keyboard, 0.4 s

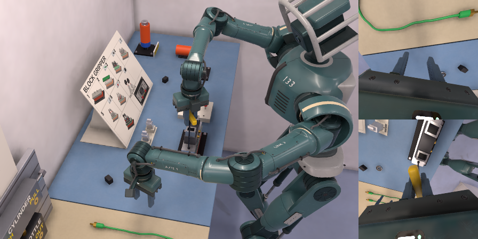R 52 947 1033, 0 100 -1, 93 0 37, 15. L -95 1070 796, 1 100 0, -84 1 55, 46. Base. Camera 1161, 1 67 74, 100 -2 0

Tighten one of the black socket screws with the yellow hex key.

R> d1 r9 q24 x15
